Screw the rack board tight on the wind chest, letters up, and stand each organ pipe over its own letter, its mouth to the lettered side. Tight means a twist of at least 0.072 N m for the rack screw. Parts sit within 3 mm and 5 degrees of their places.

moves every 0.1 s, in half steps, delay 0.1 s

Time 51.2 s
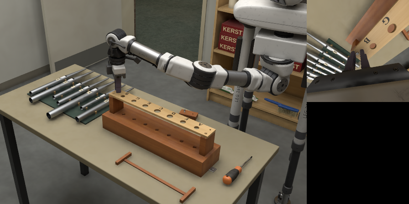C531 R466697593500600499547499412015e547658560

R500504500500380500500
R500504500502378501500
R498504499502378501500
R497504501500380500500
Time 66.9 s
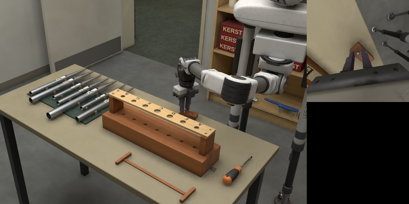C531 R539729609500600499581500558022e573656527

R500500500500500500478
hold
hold
hold
hold
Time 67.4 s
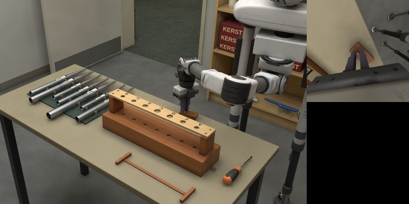C531 R539729609500600499581500558008e573656527

hold
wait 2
R500490500
R500476500
R502456496500494500500
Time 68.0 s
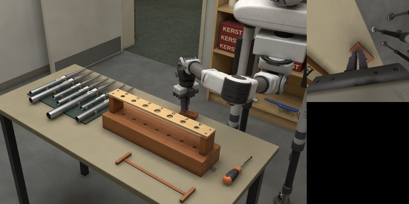C531 R539727609500600500581500559008e573655527

R504440484500484500500
R509436452500458500500e555480471
R514444419501430498500e579502450
R515456411501410498500e589496452
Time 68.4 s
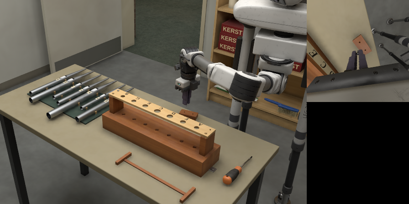C531 R541715600500600500561500580008e584651521

R514466419500400500500e585482466
R515470426498398499500e572496471
R515472428498398499500e570494477
R512472429500396500500e569498481
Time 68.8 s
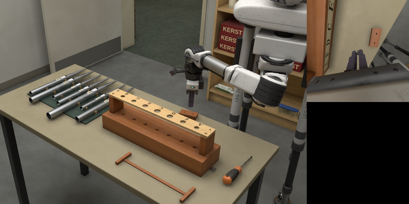C531 R544708584500600500491500600008e601650514

R511472431500396500500e565500484
R514472430501396498500e568488491
R512472429501396498500e566488493
R512472429500396500500e561496495
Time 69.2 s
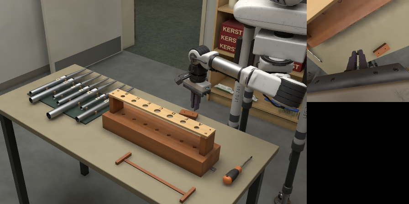C531 R547702569501600500425500566008e616648512

R513472432498396499500e560484501
R514472430498396499500e557486504
R512470429500398500500e553492502
R512472429500398500500e553482509
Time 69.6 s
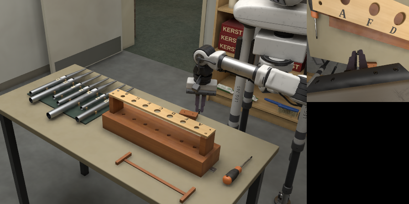C531 R550696554500600500400500496008e628647512

R513470427500396500500e553464520
R515466415498400499500e554460522
R518462404500410500500e544492509
R517476407500436500500e533514498
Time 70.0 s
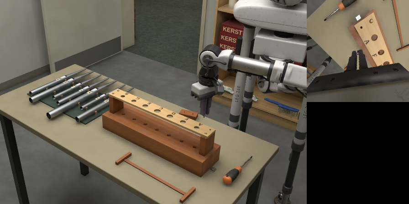C531 R553688536500600500427500431008e639641515

R515494422500464500500e523518497
R508512454498486499500
R503524482
R499520497
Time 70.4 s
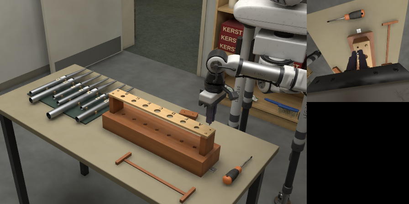C531 R555690526501600500440500420008e643644514

R498508499
hold
hold
R502502501
R504504500
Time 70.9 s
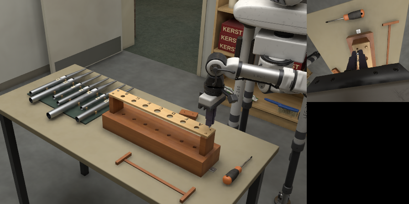C531 R555691525501600500439500421008e643645514

R505506498
R504508500
R504510500
R503510499
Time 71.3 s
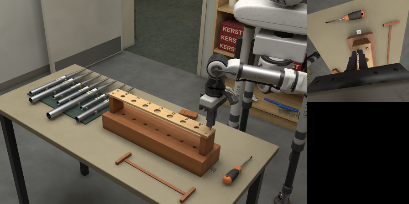C531 R556693525501600500439500421008e644646514

R500510500
R500510500
R500508500
R500508500
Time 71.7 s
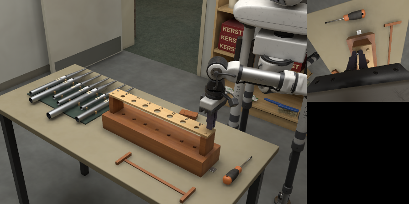C531 R556695525501600500439500421008e644646513

R500510500
R500510500
R501506503
R502500501
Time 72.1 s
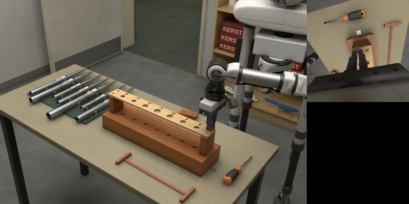C531 R556696525500600499439500421008e644647513

hold
hold
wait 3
R501500503501548498500
R501500503501596498500
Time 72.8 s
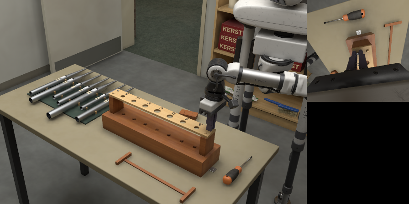C531 R556696525501600499430500428008e644648513

R501500503503616499500
R501500503502618501500e494532489
R501500503500620500500e499520493
R501500503500620500500e501504498
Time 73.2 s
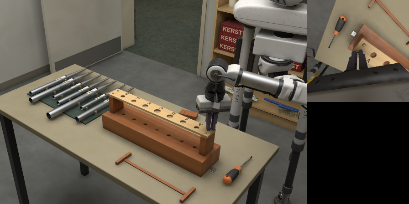C531 R556696525500600500400500505008e642654510

R501500503500620500500e500500500
R501500503500618500500e502498501
R502500501501620498500e496504498
R501500503501620498500e500500500
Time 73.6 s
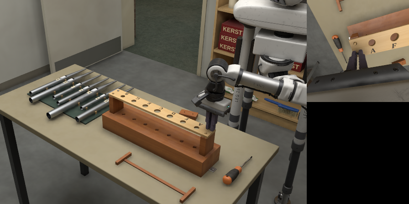C531 R556696525500600500438500579008e642655510

R501500503500620500500e500502500
R501500503500618500500e502498501
R502500501500620500500e503502499
R501500503500620500500e500498500
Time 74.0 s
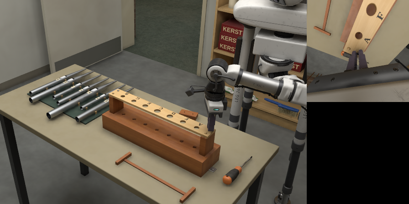C531 R556696525500600500519500598008e642655510

R501500503500620500500e498502499
R501500503500620500500e499496502
R501500503500620500500e498504499
R501500503500618500500e500500500
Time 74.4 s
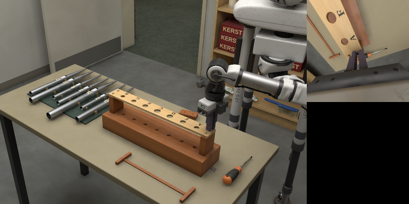C531 R556696525500600500587500550008e642655510

R502500501500618500500e498502499
R501500503500620500500e500500500
R501500503498620499500e498502499
R501500503498620499500e499496502
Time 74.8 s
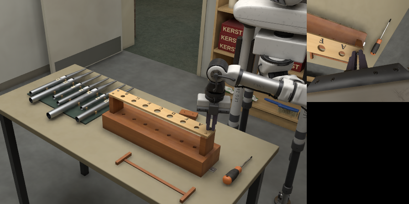C531 R556696525500600500597500477008e642655510

R501500503501620498500e498500499
R502500501501620498500e497508497
R502500501500620500500e501506498
R502500501500610500500
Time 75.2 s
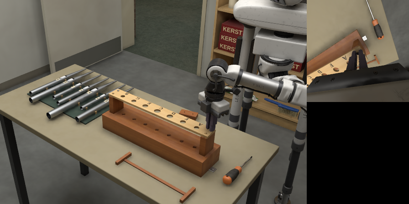C531 R556696525500600500537500407008e642656510

R501500503500572500500
hold
hold
hold
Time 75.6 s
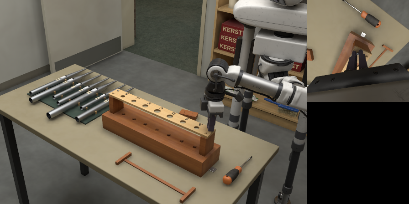C531 R556696525500600500506500400008e642658509

R500500500500500500500
hold
hold
hold
R500500500500500500510
R500500500500500500507
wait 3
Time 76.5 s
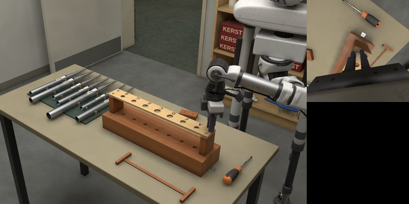C531 R556696525500600500506500400015e642658509

hold
R500500500501482498500
R502500501501438498500
R501500503500400500500
R502500501500384500500
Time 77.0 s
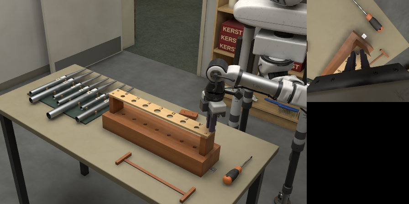C531 R556696525501600500544500410015e643654510

R500500500500380500500
R500500500500380500500e507462516
R500500500500380500500e505478509
R500500500502380501500e503492503
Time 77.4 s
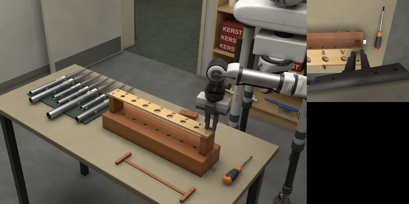C531 R556696525501600500597499476015e644647513

R500500500502380501500e501496503
R500500500500380500500e498504499
R500500500500380500500e499498502
R500500500500380500500e499504497
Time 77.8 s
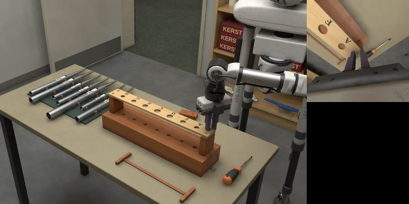C531 R556696525500600500581500559015e644646514

R500500500500380500500e501502498
R500500500500382500500e498502499
R500500500500380500500e500502500
R500500500500380500500e502498501
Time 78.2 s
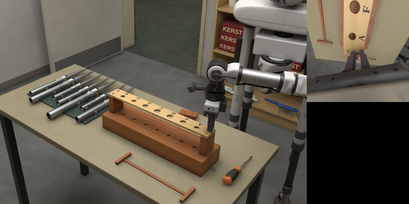C531 R556696525501600500507500600015e644647513

R500500500500380500500e500498500
R500500500500380500500e501494503
R500500500500380500500e501504498
R500500500500380500500e502498501
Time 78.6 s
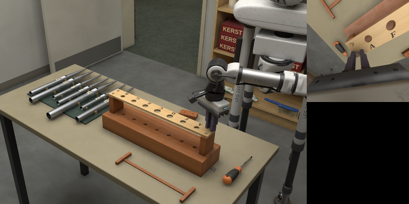C531 R556696525501600500428501570015e644646513

R500500500500380500500e500500500
R500500500500380500500e500502500
R500500500500380500500e500502500
R500500500500380500500e499506497
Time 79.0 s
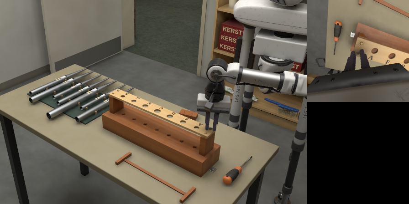C531 R556696525501600500401501490015e644646514

R500500500500380500500e502496501
R500500500500380500500
R500500500500398500485
R499500502500444500500
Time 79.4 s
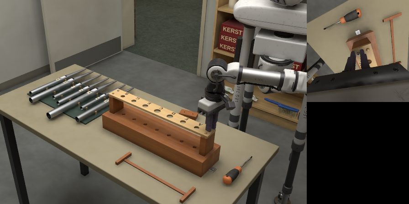C531 R556696525501600500440500420015e645641516

hold
R502500501502498501500
R501500503
hold
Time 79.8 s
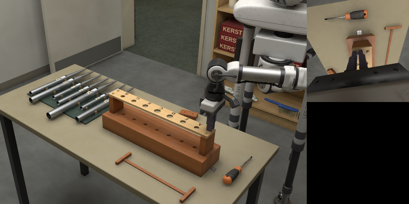C531 R556696525500600500447500415008e645640516

R501500503501520498500
R501500503501564498500e494534482
R501500503500602500500
R502500501500620500500
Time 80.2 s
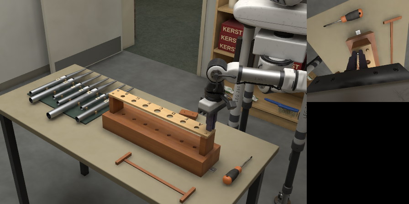C531 R556696525500600500419500442008e644646514

R502500501500622500500
R502500501500622500500
R502500501500622500500e493526491
R502500501500622500500e496518494
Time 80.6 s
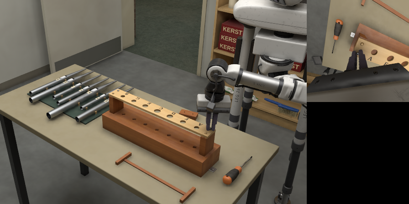C531 R556696525500600500401500515008e643653511

R502500501500622500500e500500500
R502500501500622500500
R502500501500620500500e499496502
R502500501500620500500
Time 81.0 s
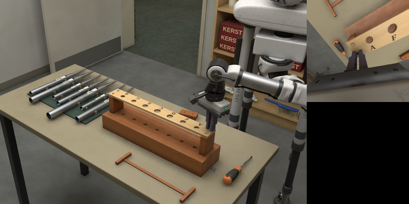C531 R556696525500600500457500590008e642655510

R502500501500620500500e501494503
R502500501500620500500e498502499
R501500503498620499500e504494502
R501502503498622499500e496504498
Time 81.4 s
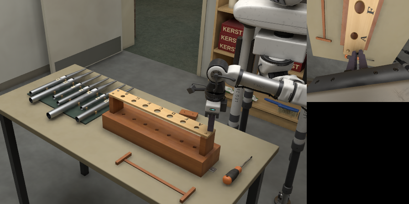C531 R556696525500600500541500591008e642655510

R501502503500622500500e499496502
R501502503501620498500e499506497
R501502503501620498500e500498500
R501502503501620498500e499506497
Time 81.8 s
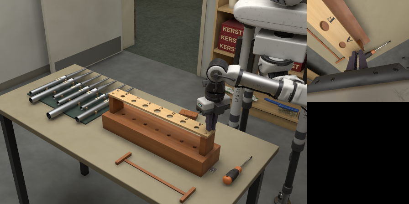C531 R556696525500600500596500527008e642655510

R501502503500620500500e502498501
R501502503501622498500e499506497
R501502503501622498500e502498501
R503502503500620500500e498506499
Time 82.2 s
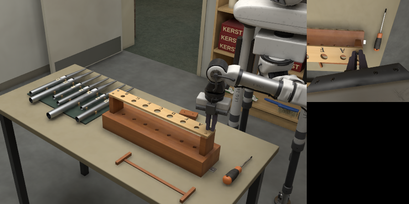C531 R556696525500600500582500443008e642655510

R503502503500620500500e502500501
R503502503501622498500e499506497
R504502502501602498500
R504502502501558498500
